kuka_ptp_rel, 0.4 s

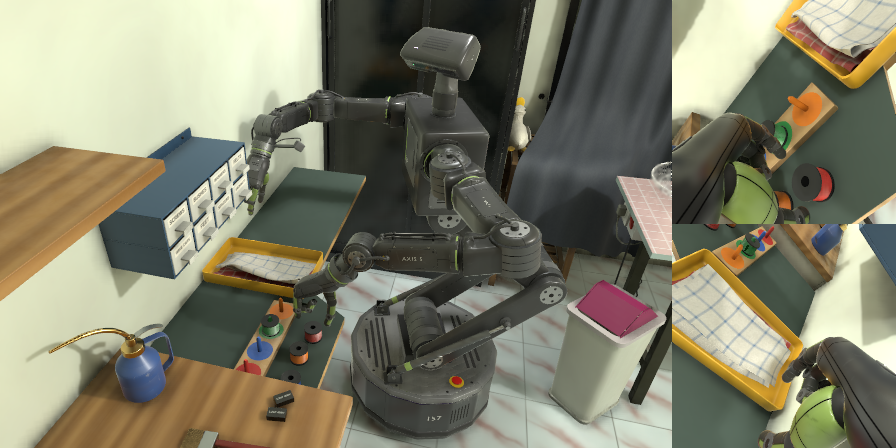R joints 88 19 -83 82 87 -58 -13, 540 43 852, 13 -4 -99, 29 96 0, 36, tips 15 12 124, 15 82 125, 6 44 74, -10 40 66, -21 39 60. L joints 80 102 -90 120 79 -43 -4, 378 440 785, 7 15 -99, -92 39 0, 36, tips 15 -11 124, 15 -82 126, 6 -43 74, -10 -40 66, -21 -39 60. Torso joints 264. Base. Camera 352 1298 1574, -3 -85 -53, -100 3 0

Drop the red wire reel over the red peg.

R: GRIP(36.1)
L: PTP_REL {A1 -3.07, A2 -1.30, A3 -3.63, A4 -0.95, A5 -4.73, A6 5.86, A7 2.63}
L: GRIP(25.9)
L: SET_thumb({thumb_x 0.1, thumb_y -7.3, thumb_z 0.0})
L: SET_index({index_x -0.1, index_y 8.4, index_z 0.0})
